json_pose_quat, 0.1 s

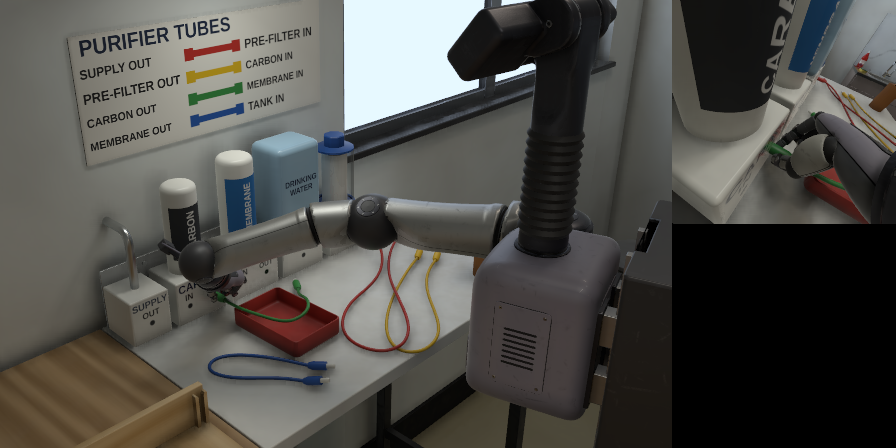R 669 -106 42, 48 -14 -87, -23 -97 3, 0, tips 9 33 103, 13 53 105, 6 38 53, -9 37 47. Base. Camera -151 869 767, 45 -79 -42, -87 -49 -1
{"arm": {"position": [0.669, -0.106, 0.042], "rotation": [0.042, 0.960, -0.108, 0.255], "gripper": 0.000, "thumb": [0.009, 0.033, 0.103], "index": [0.013, 0.053, 0.105], "middle": [0.006, 0.038, 0.053], "ring": [-0.009, 0.037, 0.047]}, "base": [0.000, 0.000, 0.000]}

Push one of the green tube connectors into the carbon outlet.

{"arm": {"position": [0.665, -0.106, 0.041], "rotation": [0.040, 0.960, -0.104, 0.258], "thumb": [0.016, 0.060, 0.088], "index": [0.020, 0.021, 0.088]}}
